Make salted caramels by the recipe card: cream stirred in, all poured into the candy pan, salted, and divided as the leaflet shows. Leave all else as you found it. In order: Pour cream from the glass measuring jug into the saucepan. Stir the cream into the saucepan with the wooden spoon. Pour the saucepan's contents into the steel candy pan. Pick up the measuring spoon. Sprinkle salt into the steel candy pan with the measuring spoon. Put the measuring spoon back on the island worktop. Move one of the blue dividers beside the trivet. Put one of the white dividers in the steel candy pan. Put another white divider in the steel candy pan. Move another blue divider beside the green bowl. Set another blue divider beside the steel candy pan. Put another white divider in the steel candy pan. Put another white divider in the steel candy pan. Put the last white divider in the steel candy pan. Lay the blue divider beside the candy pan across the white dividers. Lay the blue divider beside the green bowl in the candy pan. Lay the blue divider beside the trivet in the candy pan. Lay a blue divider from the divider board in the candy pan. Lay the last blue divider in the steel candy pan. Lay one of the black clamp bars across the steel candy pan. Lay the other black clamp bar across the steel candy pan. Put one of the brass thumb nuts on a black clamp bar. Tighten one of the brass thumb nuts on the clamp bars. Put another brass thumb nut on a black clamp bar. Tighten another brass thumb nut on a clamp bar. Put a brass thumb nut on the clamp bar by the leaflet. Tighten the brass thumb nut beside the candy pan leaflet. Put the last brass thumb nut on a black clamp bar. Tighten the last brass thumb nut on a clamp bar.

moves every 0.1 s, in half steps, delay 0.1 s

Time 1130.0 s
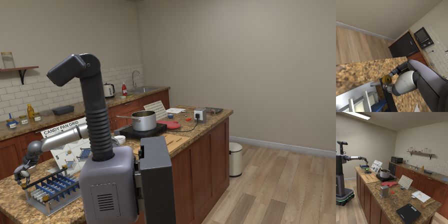C515 R315640497500600500402500519009t512524604i514554605m505537553r491536547e409583517

R502498498500594502500
R502498500500594500500
R500498500500594500500
R500498498500594500500e431476448
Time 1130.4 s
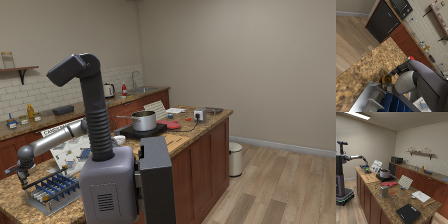C515 R316640497500600499428500570009t513524604i514553605m505537553r491536547e401576512

R500498498502594500500t504519494
R500498498500592500500
R500498498500592498500
R500498498500590498500e444506444
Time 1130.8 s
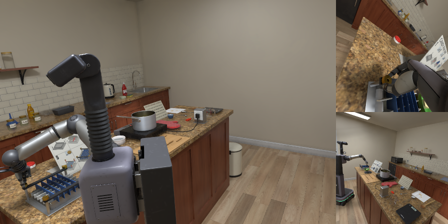C515 R316640497499600500478500598009t512523604i514553605m505537553r491536547e390572503

R500498498500566498500
R500498498500534500500
hold
hold
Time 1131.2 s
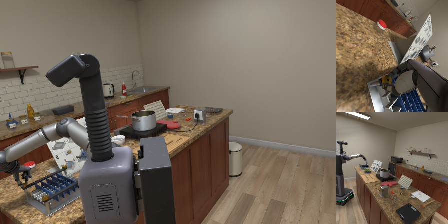C515 R316640497500600500513500599009t512523604i514553605m505537553r491536547e382573495

Rt506519494
hold
Rt504513497i501490497
Rt500503499i500498499
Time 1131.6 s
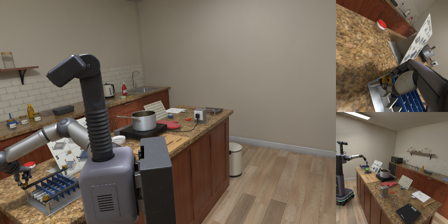C515 R316640497500600500514500599009t513523604i514553605m505537553r491536547e382573495

Rt499499500i500501500
Rt499498500i500502500
Rt500497500i500503500
Rt500495500i500505500m500500501r500500501
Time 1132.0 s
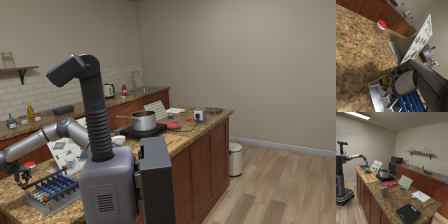C515 R316640497500600500514500599013t512521605i514555605m505537553r491536547e382573495

R502498498t501494500i500506500m500499505r500499504
Rt501496500i499505500m500500505
Rm500500505r500499505
Ri499502500m500500505r501499504
